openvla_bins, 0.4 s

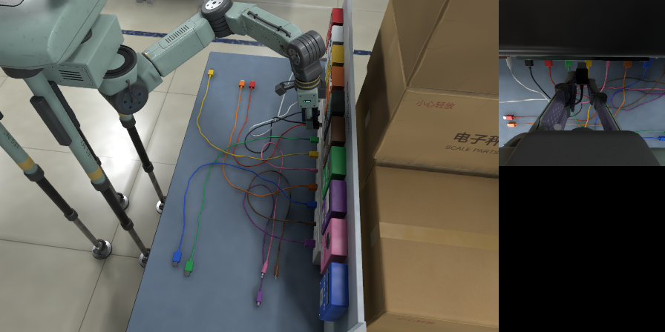R 174 -132 1049, 17 58 80, -13 82 -56, 19. Base. Camera 975, 0 -57 -82

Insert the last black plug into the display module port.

135 129 127 128 129 129 0 128 128 128
